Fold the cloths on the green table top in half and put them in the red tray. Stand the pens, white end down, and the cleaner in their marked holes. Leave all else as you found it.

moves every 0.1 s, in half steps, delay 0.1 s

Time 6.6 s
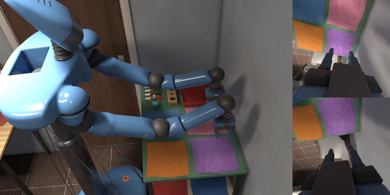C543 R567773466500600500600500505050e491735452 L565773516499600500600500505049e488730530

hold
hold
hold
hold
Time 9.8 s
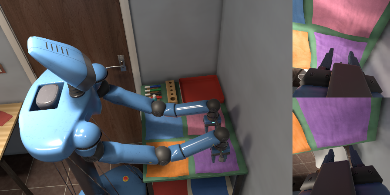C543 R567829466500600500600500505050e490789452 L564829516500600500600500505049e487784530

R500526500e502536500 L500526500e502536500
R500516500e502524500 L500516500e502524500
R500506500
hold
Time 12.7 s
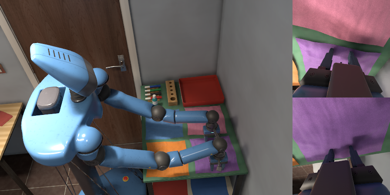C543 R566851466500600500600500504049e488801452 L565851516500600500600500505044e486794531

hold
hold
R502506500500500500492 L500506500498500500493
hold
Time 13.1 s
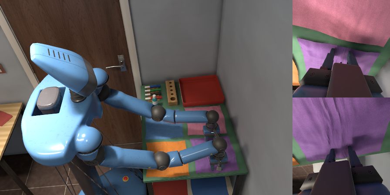C543 R566851466500600500600500504043e488801452 L565851516500600500600500504036e486794531

hold
hold
hold
hold
R500506500502500500492 L500506500500500502492
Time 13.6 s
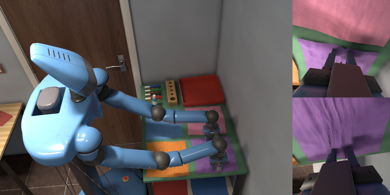C543 R566851466500600499600500504035e488801453 L565851516500600500600500505036e486795531

hold
hold
L500506500500500500500
hold
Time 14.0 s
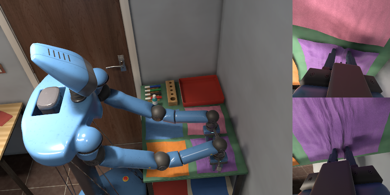C543 R566851466500600500600500504028e488802452 L565851516500600500600500505030e486794531

hold
R502506500500500500493 L500506500500500500493
hold
hold
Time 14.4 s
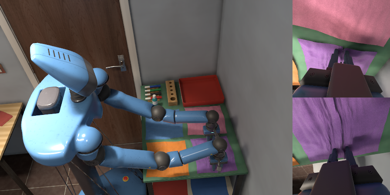C543 R566851466500600500600500504028e488801452 L565851516501600500600499505022e486795531

R502506498500500500504
hold
hold
R502506500500500500492 L500506500500500502492
hold
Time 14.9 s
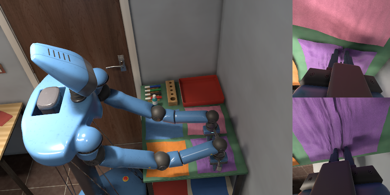C543 R566851466500600500600500504022e488801452 L565851516500600500600500505021e486795531

hold
hold
hold
hold
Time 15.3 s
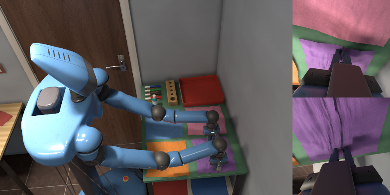C543 R566851466500600500600500504022e488801452 L565851516500600500600500505014e486794531

hold
hold
R500506498500500500494 L498506500500500500494
hold
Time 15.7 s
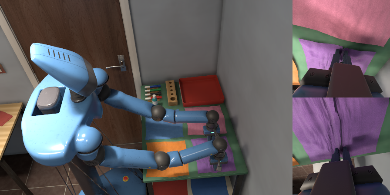C543 R566851466500600500600500504007e488801452 L565851516500600500600500505009e486794531

hold
R502506498500500500495 L500508502500500502495
L500508502500500502495
L498508502
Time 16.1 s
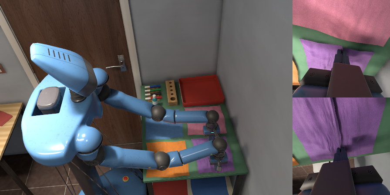C543 R566851466500600500600500504002e488801452 L565851516501600500600499505005e486794531

hold
hold
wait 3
R500502498 L498504502
R500498498 L498498502
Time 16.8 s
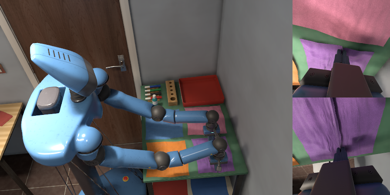C543 R566851466500600500600500504002e488801452 L565851516501600500600499505004e486795531

R500490498500500498500 L498490502500500500500
R500478498 L498480502500500498500
R498470498500500496500 L498470502502500496500
R500464500 L498464500502500496500
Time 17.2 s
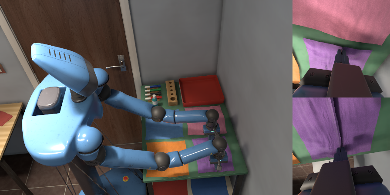C543 R566848466501600500600499505002e488802452 L565848516501600500600499505003e486796531

R500464500500500496500 L498462500500500494500
R500460500500500494500 L498460502500500494500
R498458498500500494500 L498460502502500494500
R500456498500500494500 L498456500502500494500
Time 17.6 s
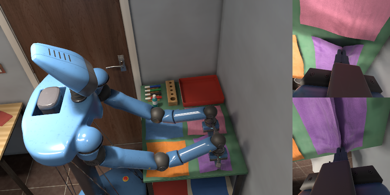C543 R566840466505600501600495505002e487803452 L564840516506600500600494505003e484798531

R500456498500500492500 L498456500502500494500
R500458500500500492500 L500458500502500492500
R502462500500500492500 L502462500500500492500
R502464500500500492500 L502464502500500492500
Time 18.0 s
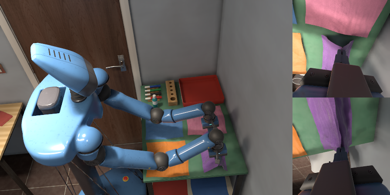C543 R566831466511599501599489505002e487803452 L564831516511599500599489504003e484799530

R502464502500500490500 L502464504502500490500
R504464506500502488500 L502464506502500488500
R506462510499502484500 L504462512501500484500
R509460516501500480500 L509460518501500482500
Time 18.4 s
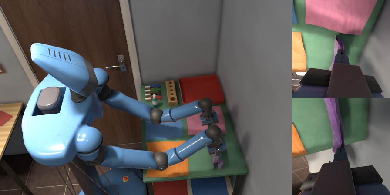C543 R567823467519598501598481504002e487803453 L565823517520598500598480504003e483800530

R509460520501500480500 L511460522501500480500
R511462524499500478500 L511462524501500478500
R513466526499500478500 L511466528501500478500
R511470526501500478500 L511470530501498480500
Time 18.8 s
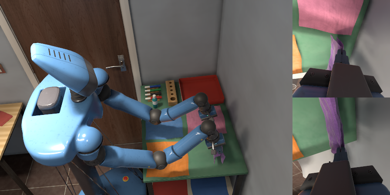C543 R569814472534594501594466504002e486805456 L567814521535594501594465504003e482803532

R511476526501500480500 L511476528501498482500
R511482526501500484500 L511484528501500484500
R511488528500500486500 L511488530502500486500
R509492532500500486500 L511492532502500486500
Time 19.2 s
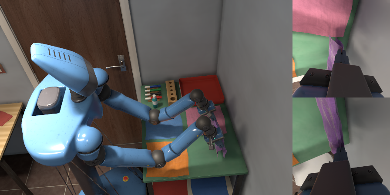C543 R572809478547588503588453504002e484806459 L570810528547588502588453504003e480807535

R511494536500500486500 L509496536502500488500
R511496540502500488500 L511494542502500488500
R512496544502500488500 L514494546502500488500
R514494548500500488500 L514496548502500488500
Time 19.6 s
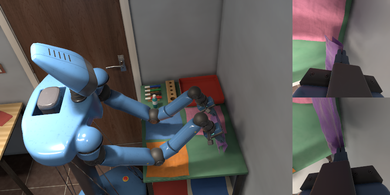C543 R575808486555584503584445504002e482807463 L573808536555584502583445504003e479809539

R514496550500500488500 L514496552502500488500
R514496552500500488500 L514494552500500488500
R514494552502500488500 L514494554500498488500
R514494554502500490500 L514496556502498490500
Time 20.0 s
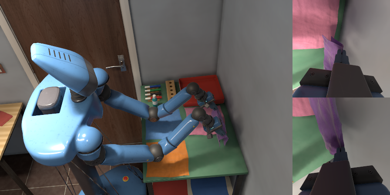C543 R578808497562579503578438504002e480806468 L576807547562578502578438504003e477812545

R514496554500500490500 L514496554502500490500
R514496552500500490500 L514496554502500490500
R514496550500500490500 L514496552502500490500
R514494548502502490500 L514496550500500492500
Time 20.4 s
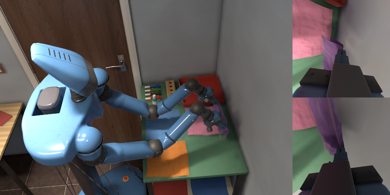C543 R581807509567574503574433504002e480803474 L579807559568574503574432503003e476813551

R512496546502500492500 L512496548500500492500
R512496544500500492500 L512496546502500492500
R509498538500500494500 L509498538502500494500
R509498534500500494500 L509496534500498494500
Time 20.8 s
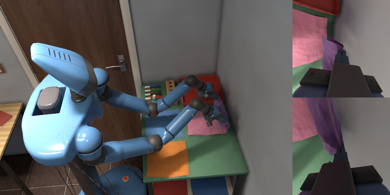C543 R584806519572570503570428503002e479799479 L582806569572570503570428503003e476812557

R507496528 L507496530
R505498522500500496500 L505498524500500496500
R504498514 L503498516
R502498508 L502500510502500498500
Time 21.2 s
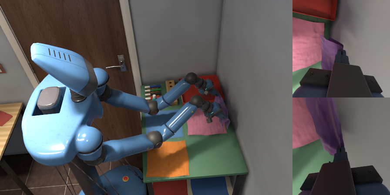C543 R586806525574568503567426503002e480795483 L584806575574567503567426503003e476812560

hold
R500500500
hold
hold
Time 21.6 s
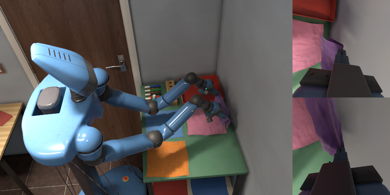C543 R586806526574567503567426503002e480794483 L584806575574567503567426503003e476812560

R498498500500500498500
hold
L498498500
hold
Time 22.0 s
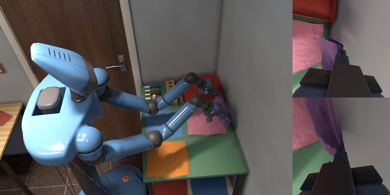C543 R586806526574567504567426503002e479795483 L584806575574567503567426503003e476812560

R500500498
hold
hold
hold
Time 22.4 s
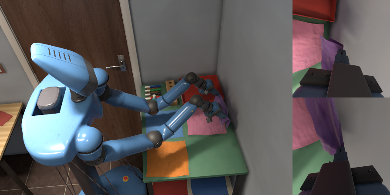C543 R586806526574567504567426503002e479795483 L584806575574567503567426503003e476812560

hold
R502494500 L500492502
R504486500500500502500 L502486502500500502500
R506476500500500504500 L506478502500500504500
R508470500500502506500 L510470500500500506500
R512464500500502506500 L512462500500500506500
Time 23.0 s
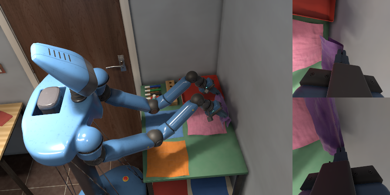C543 R587803526573568504568427503002e481792484 L584803576573568503568427503003e477809561

R514458500498500506500 L512460502500498506500
R512458500498500508500 L512458502498498508500
R512458500500500508500 L512458500498500508500
R512462500500500506500 L510460500500500506500
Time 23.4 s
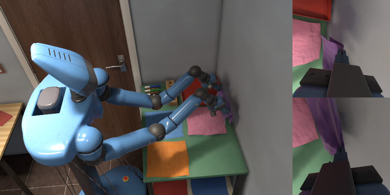C543 R590795526569572503572431503002e485780485 L587795576569572503572431504003e483800562

R510466500500500506500 L510466502500500506500
R506474500 L508476502
R504484500500500502500 L504484500500500502500
R502494500 L500492500
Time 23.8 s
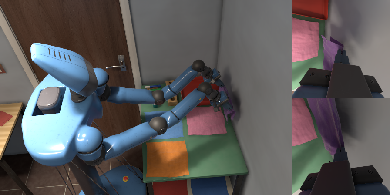C543 R592788526566575503575434503002e488768485 L590788576566575503575434504003e487791562

hold
R500498498
hold
L500498500
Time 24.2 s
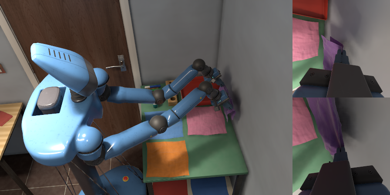C543 R592787526566575503575434503002e488766485 L590787576566575503575434503003e488790562

hold
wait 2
B500504500
B500513500
B501524500
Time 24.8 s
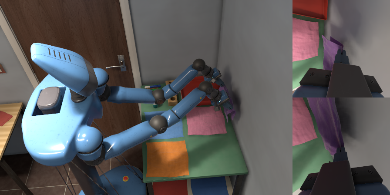C543 R592787526566575503575434503002e488766485 L590787576566575503575434503003e488790563

B501534499
R498500510 B501542499
B501549500
B502554500
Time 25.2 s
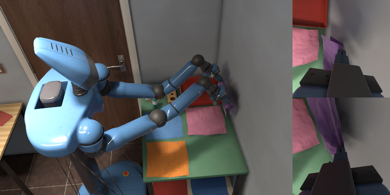C543 R592787540566575503575434503002e487766499 L590787589566575503575434503003e488790576

B502558499
B502560499
B502561499
B502560499
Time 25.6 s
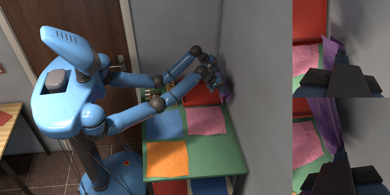C543 R591787565566575503575434503002e487766524 L589787614566575502575434503003e487790601

B502557499
B502552499
B502546500
B501539500
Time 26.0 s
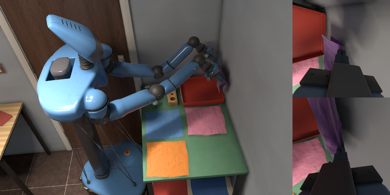C543 R591787590566575503575434503002e487766549 L589787640566575502575434503003e487790626

B501531500
B501521499
B500511500
hold
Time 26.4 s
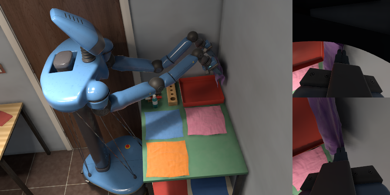C543 R591787604566575502575434503002e487766563 L589787654566575502575434503003e487790640

hold
hold
hold
hold
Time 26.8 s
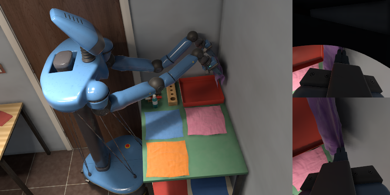C543 R591787604566575503575434503002e487766564 L589787653566575502575434503003e487790641

L500500502 B500500500
hold
hold
hold
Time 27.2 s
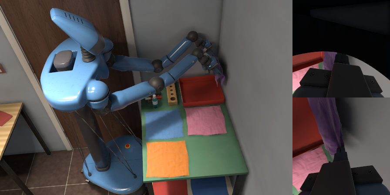C543 R591787604566575503575434503002e487766564 L589787654566575502575434503003e487790641

hold
hold
R500504500 L500504502
R502510500500500498500 L500510502500500498500
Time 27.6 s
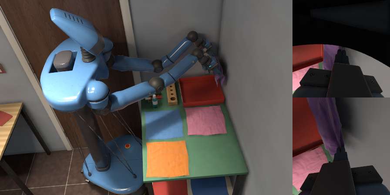C543 R591787604566575503575434503002e487766564 L589787654566575502575434503003e487790641

R504518500500500496500 L502518502500500496500
R504526502500500496500 L504526502500500496500
R506536502500500494500 L506536504502500496500
R508540502500500494500 L506540504502498494500
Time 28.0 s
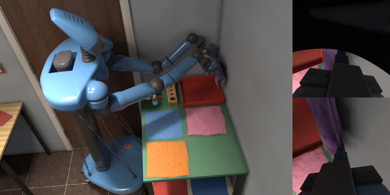C543 R592791604567574503574433503002e486769563 L590791654567574502574433503003e486793641

R508544502500500494500 L506544504500498492500
R506546502500500492500 L506546504500500492500
R506548504500500492500 L506548504502500494500
R508548504500500494500 L506550506502498494500
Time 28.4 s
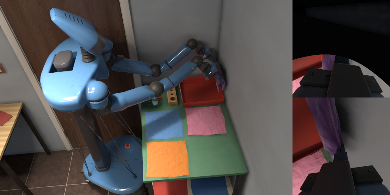C543 R594801605570571503571430503002e485776563 L591801655571571502571429503003e482800640

R506548502500500494500 L506548504500498494500
R504546502500500494500 L504546504500500496500
R502540502 L502540504502500496500
R502534502500500498500 L500534502
